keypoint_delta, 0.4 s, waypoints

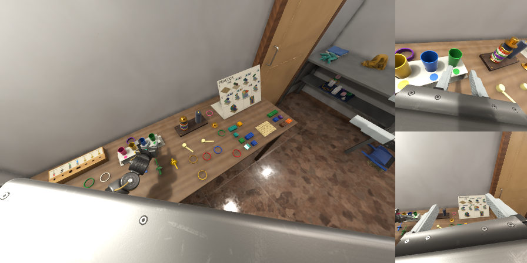R 441 232 227, -41 7 91, 88 -23 41, 110. L -277 710 406, 0 50 87, 100 -6 3, 40. Base. Head 8 55. Camera 816, 0 82 57, 100 0 0

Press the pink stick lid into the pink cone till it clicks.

R499500501500500500500500500 L462463449583551405595558459 B500500500 E499500
